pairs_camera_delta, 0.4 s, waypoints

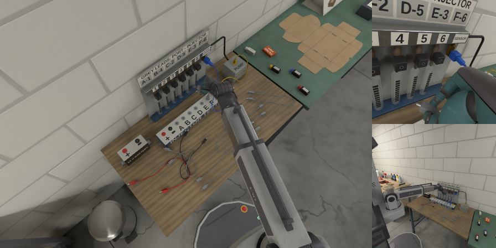R 79 -166 1130, -35 38 86, 12 -89 44, 0, tips 16 41 121, 15 64 122, 7 33 70, -8 29 64, -17 31 57. Base. Camera 1949, -2 -43 -90

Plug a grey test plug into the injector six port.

position x=+26 y=-55 z=+13 rotation rx=+0.8 ry=+13.3 rz=+25.1 grip=+1 thumb thumb_x=+2 thumb_y=+18 thumb_z=-8 index index_x=+3 index_y=-19 index_z=-5 middle middle_x=+0 middle_y=+0 middle_z=+0 ring ring_x=+0 ring_y=-1 ring_z=-1 little little_x=+1 little_y=+0 little_z=+1 | base forward=+0 left=+0 turn_left=+0.0
